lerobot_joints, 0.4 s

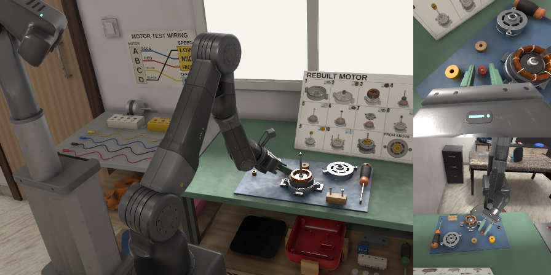R joints 11 52 108 -139 33 -16, 615 -142 28, 58 -48 -65, -64 -77 0, 33. Torso joints 395. Base. Camera -550 -576 813, 75 48 -45, 48 -87 -13
{"j1.pos": 11.3, "j2.pos": 52.4, "j3.pos": 108.3, "j4.pos": -139.3, "j5.pos": 33.1, "j6.pos": -16.4, "grip.pos": 30, "t1.pos": 394.7, "forward.pos": 0.0, "left.pos": 0.0, "turn_left.pos": 0.0}

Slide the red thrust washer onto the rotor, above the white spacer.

{"j1.pos": 11.3, "j2.pos": 52.3, "j3.pos": 108.4, "j4.pos": -139.2, "j5.pos": 33.1, "j6.pos": -16.4, "grip.pos": 13, "t1.pos": 394.7, "forward.pos": 0.0, "left.pos": 0.2, "turn_left.pos": 0.0}
